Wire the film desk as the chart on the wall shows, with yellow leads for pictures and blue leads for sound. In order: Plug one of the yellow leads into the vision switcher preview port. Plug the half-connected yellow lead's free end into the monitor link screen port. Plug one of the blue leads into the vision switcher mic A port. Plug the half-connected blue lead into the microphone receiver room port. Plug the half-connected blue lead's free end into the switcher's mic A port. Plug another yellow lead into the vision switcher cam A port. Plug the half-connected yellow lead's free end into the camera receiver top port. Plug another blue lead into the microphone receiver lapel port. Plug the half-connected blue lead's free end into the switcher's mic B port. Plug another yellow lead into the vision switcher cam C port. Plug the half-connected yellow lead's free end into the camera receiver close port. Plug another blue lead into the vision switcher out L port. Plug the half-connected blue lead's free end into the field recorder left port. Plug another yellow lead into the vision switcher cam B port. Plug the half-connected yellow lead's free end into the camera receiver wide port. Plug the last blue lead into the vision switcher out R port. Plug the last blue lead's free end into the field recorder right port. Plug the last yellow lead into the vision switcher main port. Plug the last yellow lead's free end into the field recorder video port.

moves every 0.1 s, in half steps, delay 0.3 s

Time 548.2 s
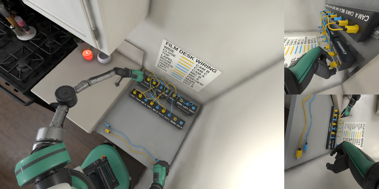C568 R550721229572567518476500597016t515525624i515569625m507543574r490540567l479539560e487739145 L518733381542566562416502555015t514473624i515431625m506455566r490458559l478460554e415681316

L504478500
L504480500500500502500r500499502l500500501
L502482500
L502486500500498502500
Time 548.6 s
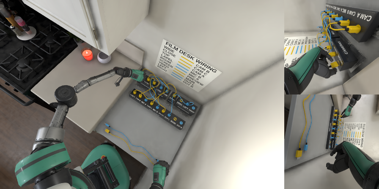C568 R550721229572567518476500597016t515525624i515569625m507543574r490540567l479539560e487739145 L518731381542566562416502555014t515474625i515432625m507457573r490461564l479461559e415680316

Lr500500501
L502496500m500500501
hold
L500498500
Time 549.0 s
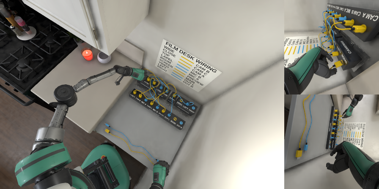C568 R550721229572567518476500597016t515525624i515569625m507543574r490540567l479539560e487739145 L519727381541567562416501555014t515474625i515432625m507457574r490460565l478461560e415678316

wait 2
L496502504
L495504508502502500500t500496500i500503500
Lt500494500i500505500
L500500502t500494500i500505500
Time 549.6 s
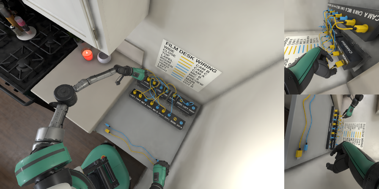C568 R550721229572567518476500597016t515525624i515569625m507543574r490540567l479539560e487739145 L519727381541567562416501554014t515474625i515432625m507457574r490460566l478461560e415678316

Lt500495500i500505500
Lt500495500i500506500
Lt500495500i501506500
Lt500495500i501506500
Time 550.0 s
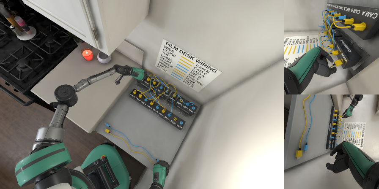C568 R550721229572567518476500597016t515525624i515569625m507543574r490540567l479539560e487739145 L518727382541566562416500555007t515468625i515436626m507457574r490460566l478461560e416679316

Lt500494500i501506500
Lt500494500i500504500
Li500504499
Lt501490497i502511497m500500499r500500499l501500499
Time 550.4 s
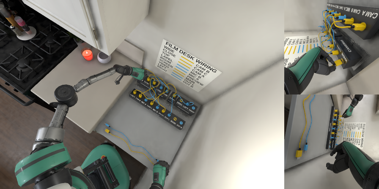C568 R550721229572567518476500597016t515525624i515569625m507543574r490540567l479539560e487739145 L518727382541566562416500555000t515463625i516443626m507457574r490460566l478461560e416679316

L502504496t502485495i503516495m500500497r500500497l501500497
L505506492t502488496i502513496
L501510494t502487495i502514495m500500497r500500497l501500497
L498516500t502486495i502516494m500500497r500500497
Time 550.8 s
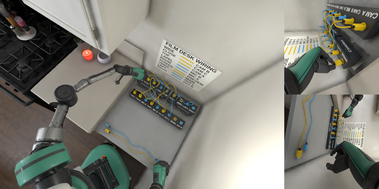C568 R550721229572567518476500597016t515525624i515569625m507543574r490540567l479539560e487739145 L518727382541566562416500555000t514461626i516443627m507457574r490460566l479461560e415679316

L496518504t503484495i503517494m500500497r500500497l500500498
L496522506t503483494i503518493m500500497r500500497l500500498
L494526505t504482494i503519493m500500497r500500497l500500498
L494530505m500500497l500499498
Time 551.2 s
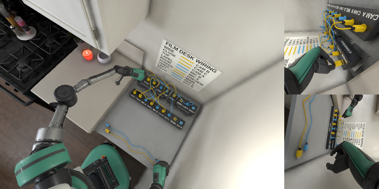C568 R550721229572567518476500597016t515525624i515569625m507543574r490540567l479539560e487739145 L519727381542566563416501555000t513460625i516444627m507457570r490460562l479461556e415679316

L493530509m500500497r500499498l500499498
L493532511m500500497
L493534507
L496534502m500499499r499499499l500499499
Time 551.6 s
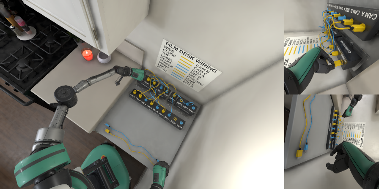C568 R550721228572567518476500597016t515525624i515569625m507543574r490540567l479539560e487739145 L518728381543565563416502555000t511459625i516443627m507457566r491461558l479460553e415680316

L494534503
L493534507
Lm500499499r500498499
hold
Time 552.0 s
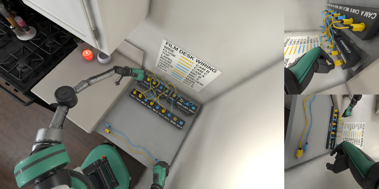C568 R550721228572567518476500597016t515525624i515569625m507543574r490540567l479539560e487739145 L518728382543565563416502555000t511458625i516443627m507456563r491460557l479460552e415680316

hold
L495516508
L498506504
L498498502
L498494500500498502500
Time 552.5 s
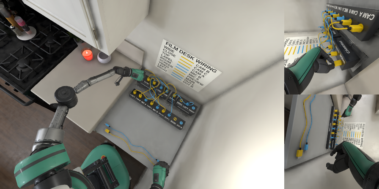C568 R550721228572567518476500597016t515525624i515569625m507543574r490540567l479539560e487739145 L518729381543565562417502555000t511458624i515442627m507455562r490457556l478459551e415681316

L498496500
L498500500t504485494
Lt503492496i502513495m500500502r500501502l500500501
Lt502505499i500499498m500502506r500502506l500501503
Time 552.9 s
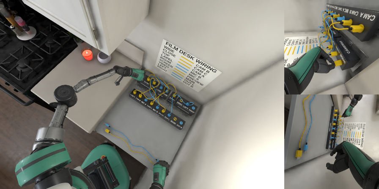C568 R551721229572567518476500597016t515525624i515569625m507543574r490540567l479539560e487739145 L518729381542566562416501555000t513458625i516443627m507455562r490457556l478459551e414679316

Lt502514500i499490499m500503508l500501505
Lt502515500i499488499m499501508l500501504
Li499489499r500500502
Lm500500502r500500502l500500502
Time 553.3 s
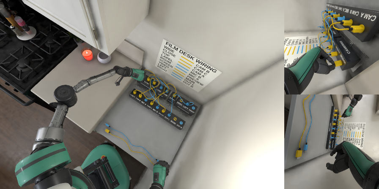C568 R551721229572567518476500597016t515525624i515569625m507543574r490540567l479539560e487739145 L518729381541566562416501555000t513460624i516443626m507455565r490459558l478459552e415679316

Lt500501500i500499500m500500502r500500502
L500498498i500501501r500500502l501500502
L493492489r500500502
L486486481r500500502e472480504
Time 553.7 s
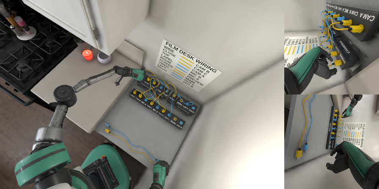C568 R550721229572567518476500597016t515525624i515569625m507543574r490540567l479539560e487739145 L518729381541566563416501554016t515475624i515430625m506457573r490459563l478460557e414679316

L482478474l500501501
L482472472
L484472477
L489478483500500502500
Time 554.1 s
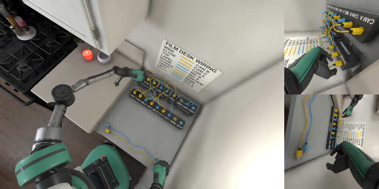C568 R551721229572567518476500597016t515525624i515569625m507543574r490540567l479539560e487739145 L517728380541566563416501554016t515475624i515431626m506457574r490459565l479460559e411677316

L495488490
L498494496
hold
hold
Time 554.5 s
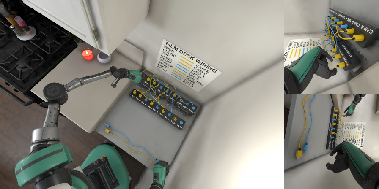C568 R550721229572567518476500597016t515525624i515569625m507543574r490540567l479539560e487739145 L513722374541566563416500554016t515475624i515431626m506457574r490460566l478461559e404674316

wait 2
R497492508506500501500
R492474525518500502500e501500506
R484448551534498503500e505498512
R472418572552496506500e508498521
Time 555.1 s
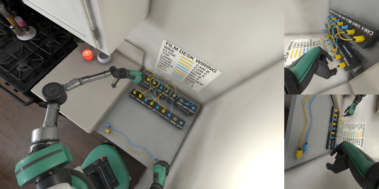C568 R550721229572567518476500597016t515525624i515569625m507543574r490540567l479539560e487739145 L513721374541567563416500554016t515475624i515431626m506457574r490460566l478461559e404673316

R457386585569494512500e508498529
R441360585581488517500e509498533
R425334578590480524500e511494535
R413320561596472530500e511494537
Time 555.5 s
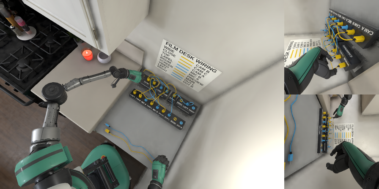C568 R547711239570563534475477594016t515525624i515569625m507543574r490540567l479539560e488739148 L513721374541567563416500554016t515475624i515431626m506457574r490460566l478461559e404673316

R403314536597464534500e509492537
R401320508593458534500e509492535
R407334484586456533500e511490533
R418360467574456530500e510492529
